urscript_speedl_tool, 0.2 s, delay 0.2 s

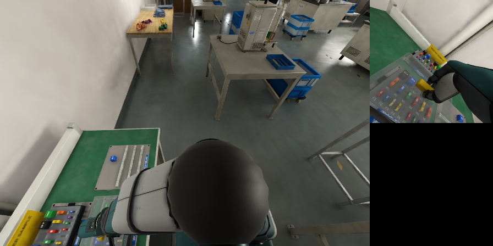R -307 641 25, -8 100 4, -99 -8 -6, 10, tips 14 32 125, 21 56 126, 3 57 124. Base. Head 0 50. Camera 1613, 0 77 64, 100 0 0

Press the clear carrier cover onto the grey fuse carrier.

speedl(in_tool([-0.002, 0.004, 0.007, 0.02, 0.00, 0.00]), a=5)
rq_move(255)
set_thumb([0.000, 0.000, 0.000])
set_index([0.000, 0.000, 0.000])
set_middle([0.000, 0.000, 0.000])
set_base([0.000, 0.000, 0.00])
set_head([0.00, 0.00])
